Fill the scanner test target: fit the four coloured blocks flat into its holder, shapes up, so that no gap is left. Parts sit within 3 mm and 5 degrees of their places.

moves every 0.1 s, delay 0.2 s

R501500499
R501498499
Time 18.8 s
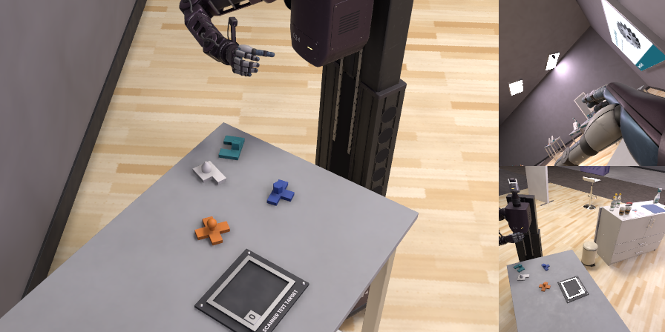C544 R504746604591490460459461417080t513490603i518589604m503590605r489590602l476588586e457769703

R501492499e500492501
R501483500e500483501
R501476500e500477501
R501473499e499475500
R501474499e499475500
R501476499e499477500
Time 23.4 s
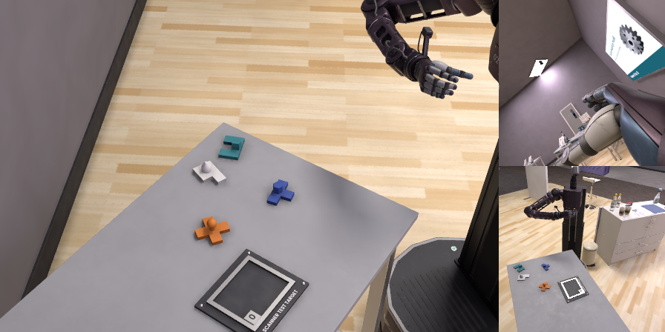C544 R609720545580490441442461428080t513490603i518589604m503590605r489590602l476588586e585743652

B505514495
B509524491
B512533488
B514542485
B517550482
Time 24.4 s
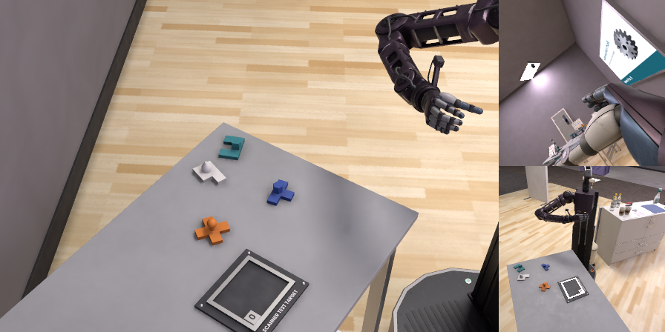C544 R604720510574490433435461435080t513490603i518589604m503590605r489590602l476588586e591743619

B522563477
B521560478
B519555480
B517549483
B514542485
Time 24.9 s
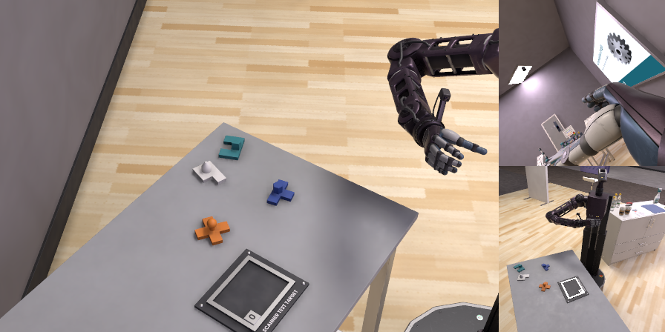C544 R598720481568490427430461440080t513490603i518589604m503590605r489590602l476588586e593743591

B511533488
B508522492
B505512495
B503505497
B508505497
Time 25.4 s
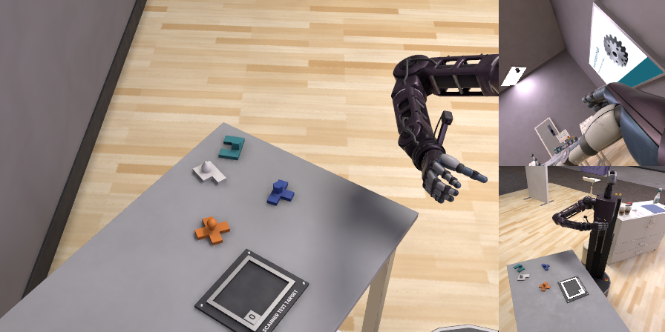C544 R593720467565490425428462443080t513490603i518589604m503590605r489590602l476588586e594743578

B517509493
B527514489
B537518485
B544522482
B551526479
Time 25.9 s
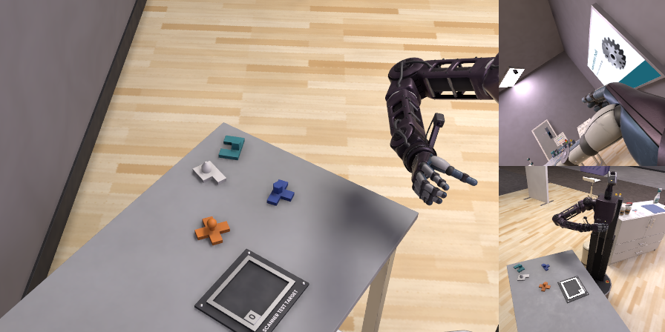C544 R584719463563490423426461445080t513490603i518589604m503590605r489590602l476588586e586743573

B557529476
B560530475
B561530475
B560530475
B561530475
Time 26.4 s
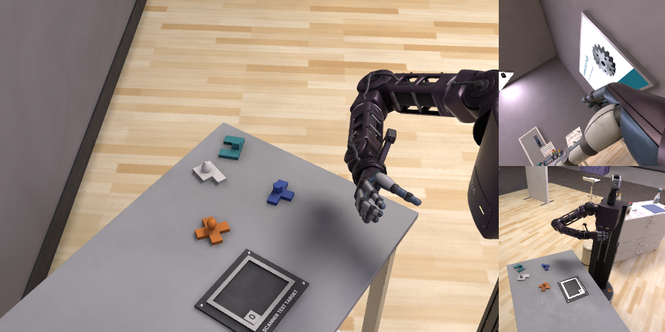C544 R553720452556490418421462452080t513490603i518589604m503590605r489590602l476588586e566743562

B557529477
B552526479
B545523481
B537519484
R504499500 B529515488
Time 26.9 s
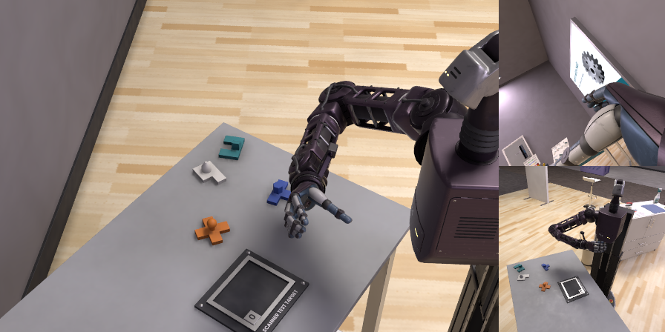C544 R522720445549490413418462458080t513490603i518589604m503590605r489590602l476588586e545743553

B520510492
B510505496
hold
hold
hold
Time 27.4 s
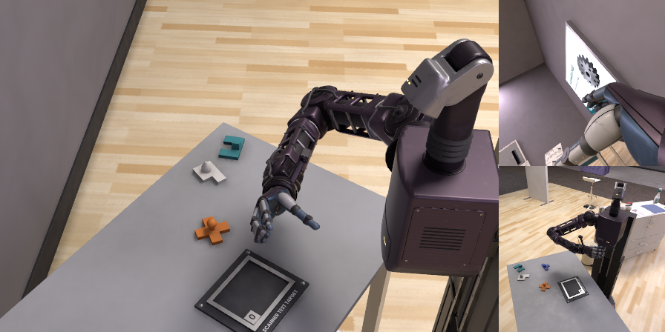C544 R513720443546490412417461460080t513490603i518589604m503590605r489590602l476588586e538743550

hold
hold
hold
hold
hold
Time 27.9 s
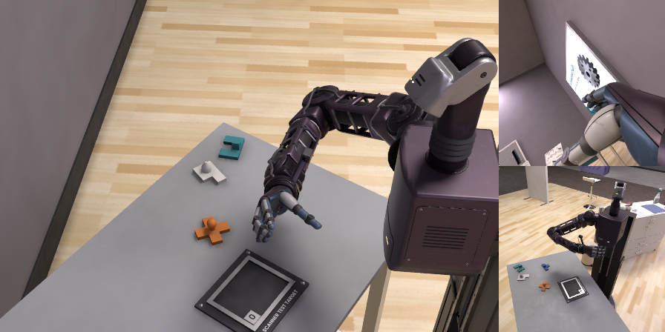C544 R513720443546490412417461460080t513490603i518589604m503590605r489590602l476588586e538743550

Rm500498500
Ri498500500m500483498r500489501l500497502
Ri496500500m500460486r500467495l501480506
Ri496500500m501453466r501449473l505453495
Ri497500500m502468462r502458459l506450470
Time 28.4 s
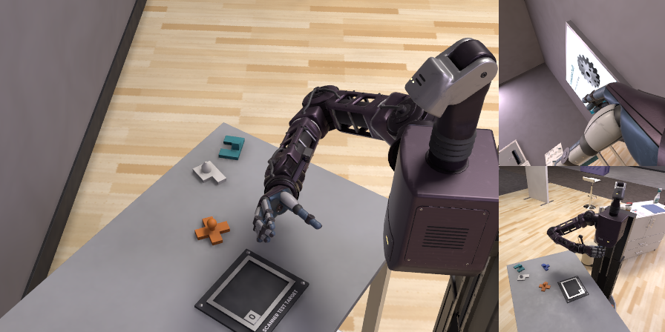C544 R513720443546490412417461460076t513490603i516589604m503568602r489575603l477581589e538743550

Rm501488473r502480461l504470461
Rm501498489r501496482l501493471
hold
Rm500500499r500500498
R498500499500501500500r500500497l500500499
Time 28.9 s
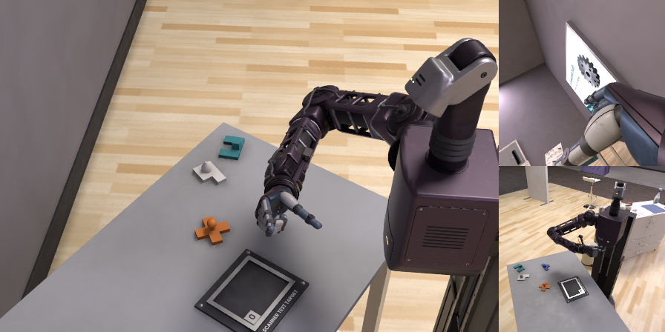C544 R513720443546490412417461460060t513490603i513589604m505537563r492533559l482533552e538743550

R491501500501505501500r500500498l500500499
R478503503503511501500r500500499
R464506509505519501500
R451510517508526501500
R442515528511531500500
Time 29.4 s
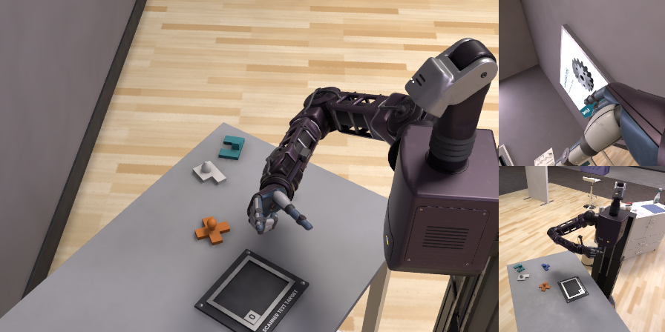C544 R505721445533494406412462472061t513489603i513589604m505537563r492533556l482533550e540745550

R435521541514535498500e521514501
R434529556517538495500e526517501
R440537569520538491500e528517500
R449544583523538486500e530515501
R464549592524535482500e531513501
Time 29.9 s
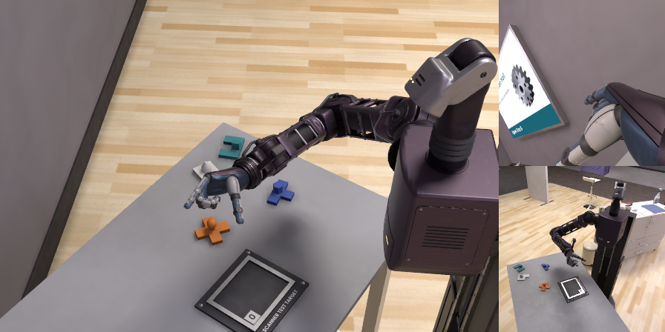C544 R472734468476519405407468517061t513489603i513589604m505537563r492533556l482533550e550750551

R481551595523531479500e531511501
R497550593522526477500e530508500
R511545584519521476500e528506500
R520540575516517477500e525504500
R525533560512513479500e521502501
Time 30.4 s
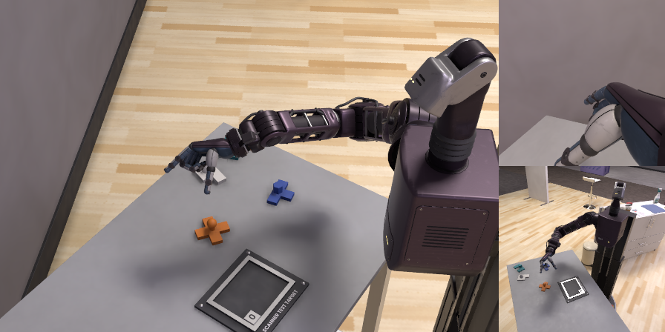C544 R464759515452564440416487553061t513489603i513589604m505537563r492533556l482533550e565755552

R523524545509509483500e516500501
R518515530506505488500e511500501
R510508516503503493500
R504503504
hold
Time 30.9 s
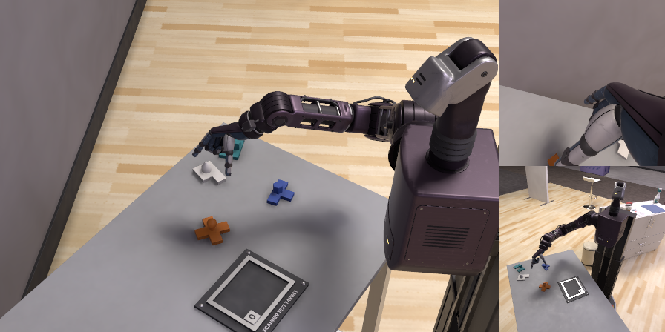C544 R474771537463581455422500563061t513489603i513589604m505537563r492533556l482533550e573755552

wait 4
R500499498
hold
hold
R502516499500493500500t500503501i500497501
R503534499501486500500t500512501i500489501
R504547500501481500500i500488501
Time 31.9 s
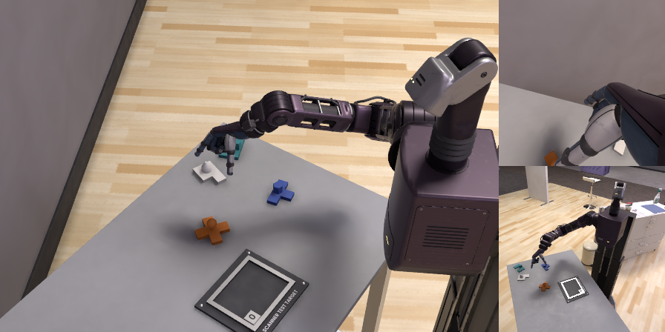C544 R474771537464582455422500563060t513490603i513589604m505537563r492533556l482533550e573755552

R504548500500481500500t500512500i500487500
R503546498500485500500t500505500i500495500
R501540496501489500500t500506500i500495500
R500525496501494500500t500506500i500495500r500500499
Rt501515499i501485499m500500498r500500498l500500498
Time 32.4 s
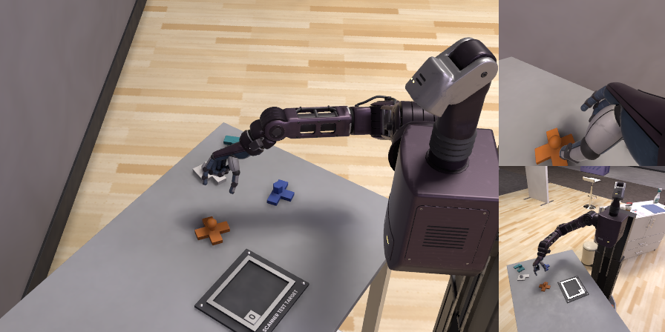C544 R476794537478582447408500538038t513504605i513573605m505537563r492533556l482533550e574755552

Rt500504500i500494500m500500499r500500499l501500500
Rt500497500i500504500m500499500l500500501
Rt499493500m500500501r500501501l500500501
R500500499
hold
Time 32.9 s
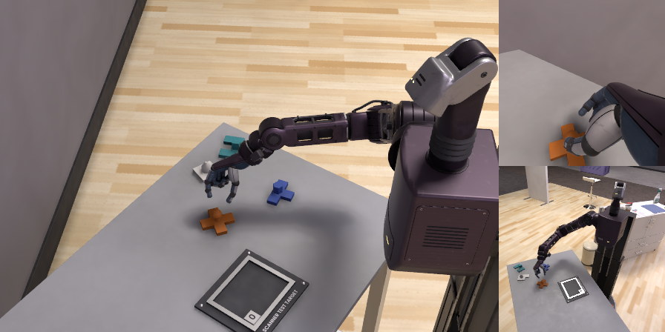C544 R476798536480582447406500535028t513511605i513567605m505536562r492533555l482533550e574756551

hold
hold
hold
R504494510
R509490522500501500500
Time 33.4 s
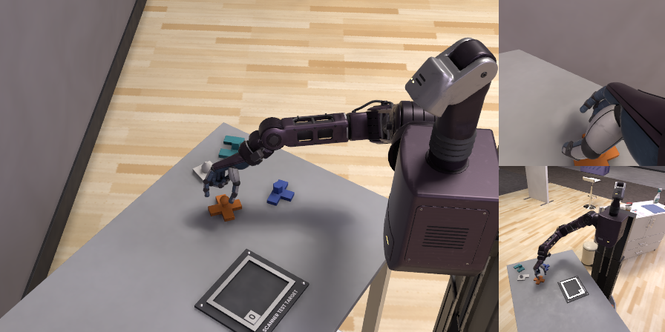C544 R476799536480582447406500535033t512508604i513570605m505537562r492534556l482533550e574756551

R513492532499502500500
R514499535499502500500
R511507529500502500500
R508512520
R504510509500501500500
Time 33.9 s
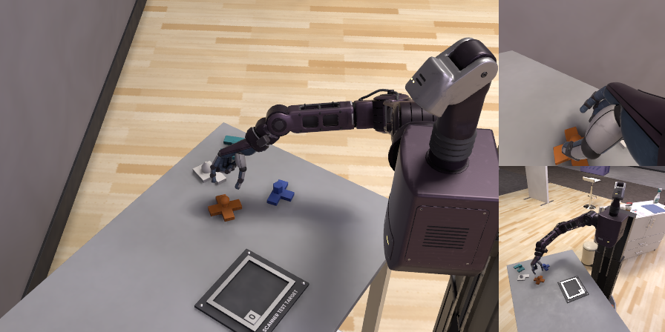C544 R481796549479582447407500537033t512508604i513570605m505537562r492534556l482533550e578750556

hold
hold
hold
R496511493t500506500i499495500
R493522487
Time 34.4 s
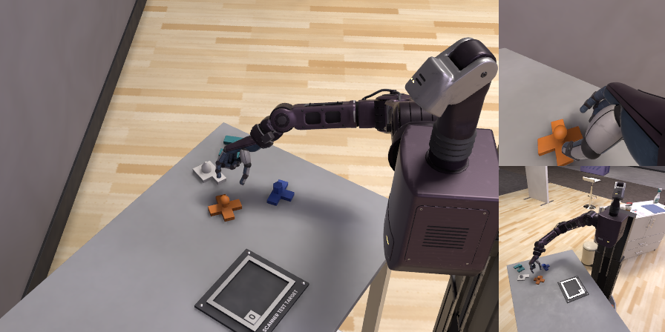C544 R483800553478582447408500538033t512508604i513570605m505537562r492534556l482533550e578751555

R492527484i500495500
R493522486t500504500i500495500
R495517489t500504500i500495500
R497511491t500504500i500495500
R499506495t500504500i500495500
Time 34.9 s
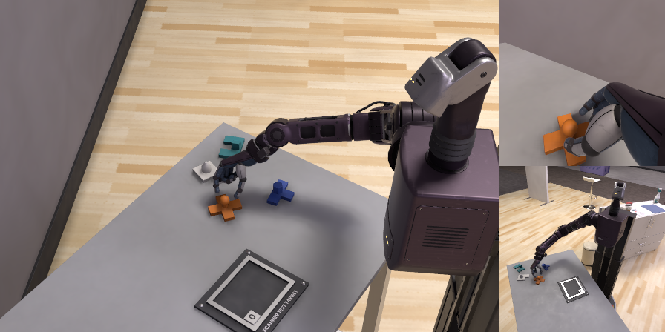C544 R480810548478582447408500538023t513515604i513563605m505537562r492534556l482533550e574758550

Rt500504500i500495500
Rt500504500i500495500
Rt500504500i500495500
Rt500504500i500499500
R500499499t500499500i500499500
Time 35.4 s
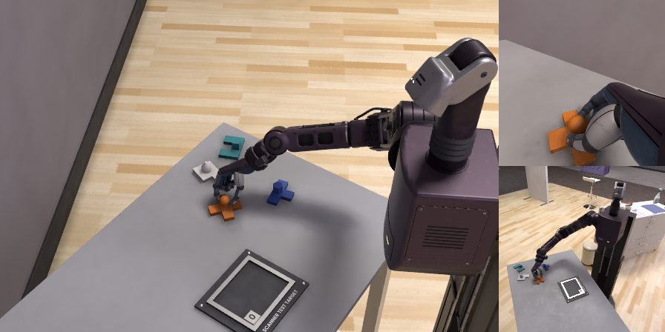C544 R479812546478582447408500538013t513520604i513557605m505537562r492534556l482533550e574759549

Rt500504499i501494498r500500499
Rt501509498i502489497m500500497r500500497l500500498
Rt501512497i502487496l501500498
Rt501512497l501500498
Ri501489497m500500497r500500498l501501498
Rr500500498
Rm500500497r500500498l500500498
hold
Rm500500498r500500498l500500498
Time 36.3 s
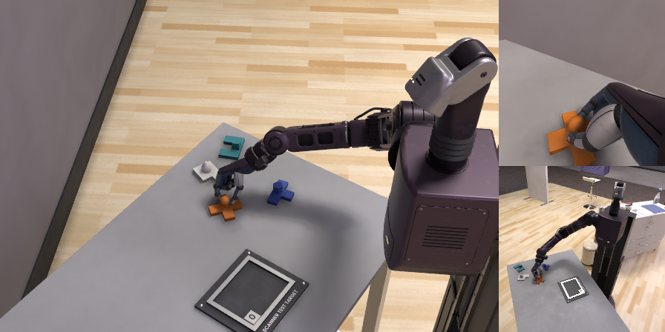C544 R479812546478582447408500538011t513522604i513554605m505537557r492534551l482533546e574759549

R501494495500499500500
R502486489500498500500m500500498r500500498l500501498
R505481477500495500500
R508481462500491500500
R510484450500488500500m500501498r500501499l500501499
R511488444500486500500
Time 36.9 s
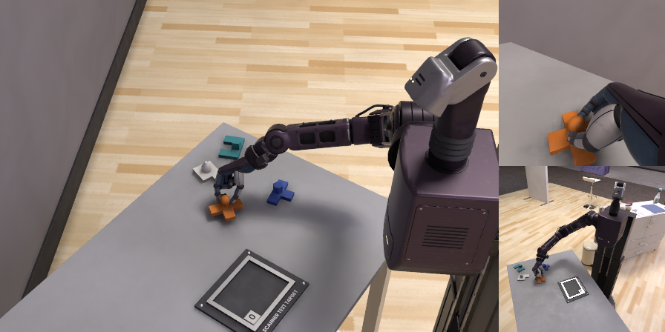C544 R480807540481582446406500534011t512522604i513554605m505537554r492534548l482534544e576757550

R511491442500485500500
R511494441500485500500
R511495442500485500500r499501499
R511496441499484500500
R510498441499484500500
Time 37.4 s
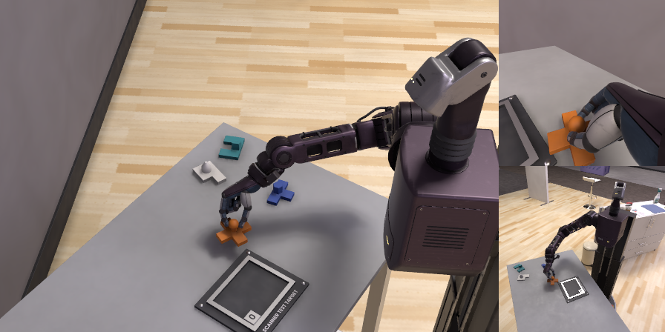C544 R486802512494582443401500510011t512522604i513554605m505538552r492535548l482535543e577760548

R511500440500484500500
R511501443500486500500
R510502449500488500500
R508504457500490500500
R505507469500493500500
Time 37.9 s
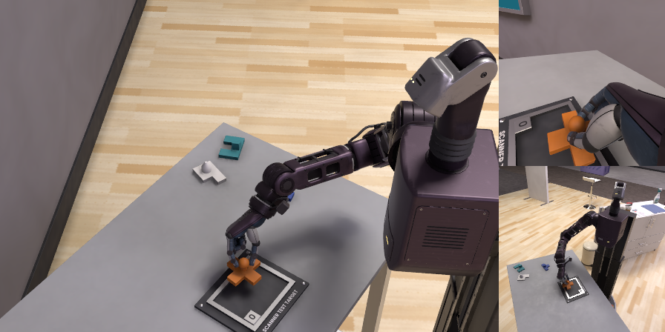C544 R492802483509582444401500484011t512522604i513554605m505538552r491536547l482535543e571768539

R504507481499496500500
R502504492
R501501498500499500500
hold
hold
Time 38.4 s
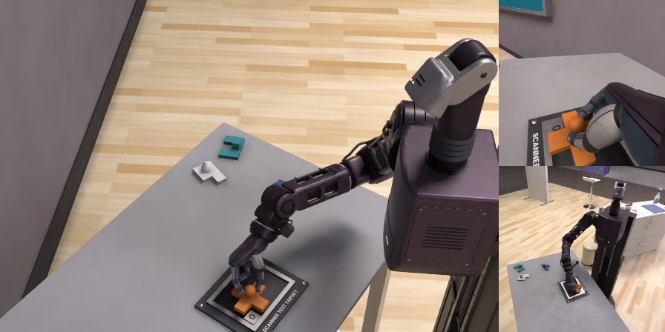C544 R494805472514582444403500475011t512522604i513554605m505538552r491536547l482535543e569771535

hold
R499501501
R498503503499501500500
R498504503
R499504502
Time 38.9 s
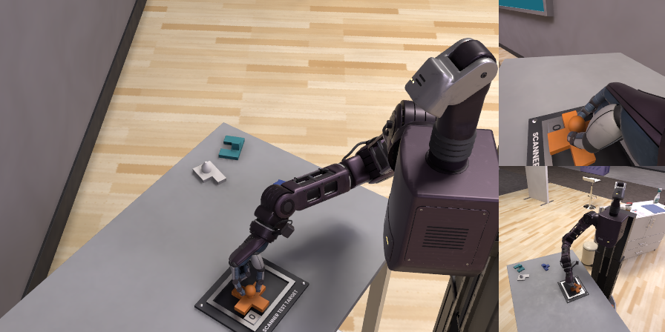C544 R494805472514582444403500475011t512522604i513554605m505538552r491536547l482535543e569771535

R499505500
R500506500
R500506499
R500504498
R501502495
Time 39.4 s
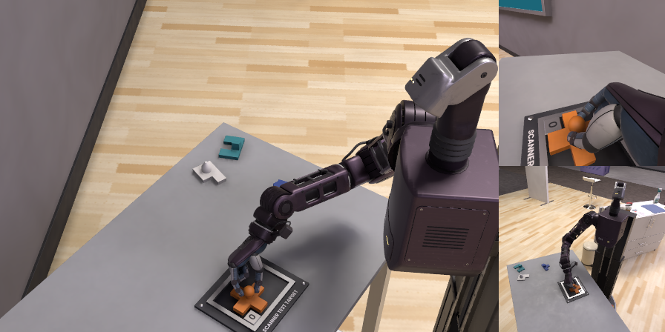C544 R493808473514581444403500476011t512522604i513554605m505538552r491536547l482535543e569771535

R501501494
R501501495
R500502497
R500503499
R500503500
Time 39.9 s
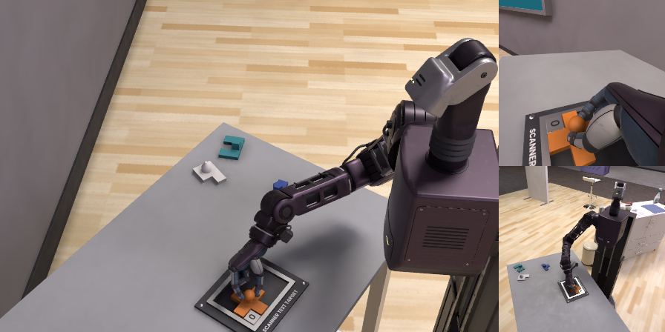C544 R494809472514581444403499476011t512522604i513554605m505538552r491536547l482535543e569772534

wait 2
Rt502511497
Rt501505499i501495499
Rt500499500i500501500
Rt500498500i500502500
Rt500496500i500504500
Rt500488500i500512500m500499503r500500501l500499502
Ri500512500m500498506r500499503l500499503
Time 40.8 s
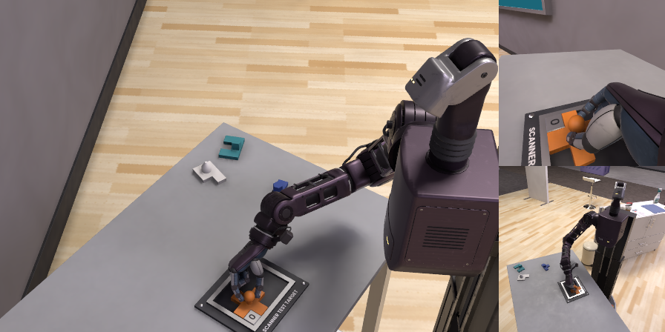C544 R494810472514581444403500476014t513520604i513557605m505538552r491536547l482535543e569772534

R500500499t500493500m500499507r500499506l501498505
Rm500500505r500499505l500500503
Rm500500504l500500502
Rm500500503r500500502l500500501
R501495504500502500500r500500502l500500501
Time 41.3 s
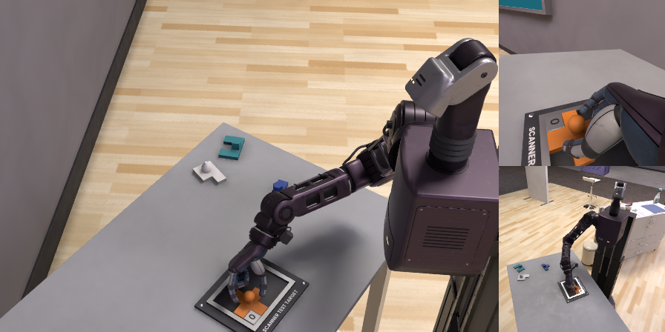C544 R494810472514581444403500476030t513510604i513569605m505536560r491534553l482534547e569772534

R503487512500506500500
R506484521500511500500l501500501
R509486527500516500500r500500501
R510489528500519500500e534497502
R511492528501520500500e536499496
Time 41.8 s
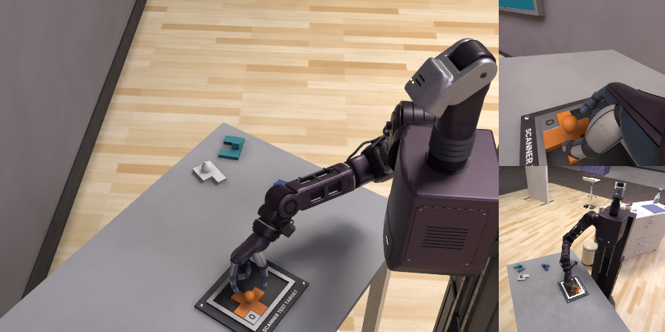C544 R495806478508581442401500486030t513510604i513569605m505536562r491534555l482534549e576769537

R511494527501520499500l500499501
R510495526500520500500
R510496525500520500500
R510497525500520500500
R509498524501520500500
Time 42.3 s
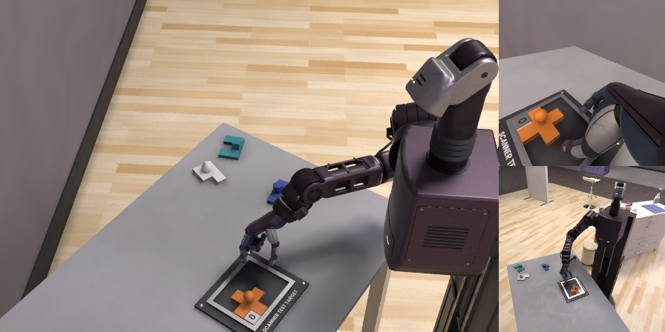C544 R500802493488581443402500521030t513510604i513569605m505536562r491534555l482533550e593769534

R509498524501520500500
R509498523500521500500
R509498523500520499500
R509498523500520499500
R509498523501520500500
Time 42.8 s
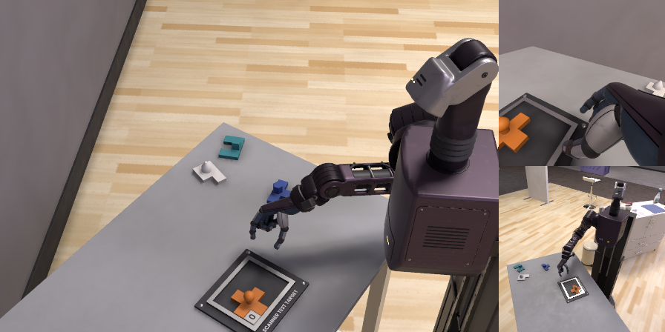C544 R504800506469581451415500553030t513510604i513569605m505536562r491534555l482533550e605771522

R509499523501521500500
R509499522501520500500
R509499522500520499500
R508499522500520499500e502503481
R508499523500520500500e502500492
